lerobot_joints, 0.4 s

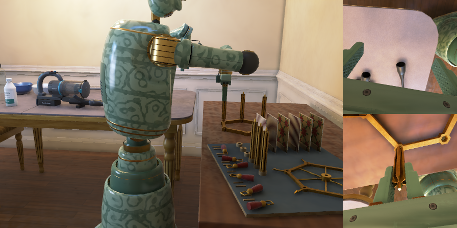R joints 92 10 -87 98 120 -113 145, 434 19 133, 0 0 -100, -34 -94 0, 17. L joints 21 86 8 130 150 -135 62, 341 392 241, 1 0 -100, -50 -87 0, 110. Torso joints 276. Base. Camera -174 -1359 435, 23 94 -25, 97 -24 1
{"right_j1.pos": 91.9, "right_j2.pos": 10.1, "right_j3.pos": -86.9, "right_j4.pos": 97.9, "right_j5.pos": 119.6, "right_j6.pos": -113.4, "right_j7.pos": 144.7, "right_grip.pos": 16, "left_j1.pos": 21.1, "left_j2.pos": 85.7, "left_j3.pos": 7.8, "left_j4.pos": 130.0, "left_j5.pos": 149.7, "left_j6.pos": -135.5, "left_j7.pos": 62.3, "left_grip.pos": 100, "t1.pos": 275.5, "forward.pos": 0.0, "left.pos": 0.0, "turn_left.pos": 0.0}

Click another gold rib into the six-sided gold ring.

{"right_j1.pos": 89.9, "right_j2.pos": 9.9, "right_j3.pos": -87.5, "right_j4.pos": 97.1, "right_j5.pos": 116.9, "right_j6.pos": -112.3, "right_j7.pos": 143.5, "right_grip.pos": 0, "left_j1.pos": 21.7, "left_j2.pos": 85.9, "left_j3.pos": 6.9, "left_j4.pos": 129.9, "left_j5.pos": 149.3, "left_j6.pos": -135.0, "left_j7.pos": 61.8, "left_grip.pos": 100, "t1.pos": 275.5, "forward.pos": 0.0, "left.pos": -0.1, "turn_left.pos": 0.0}
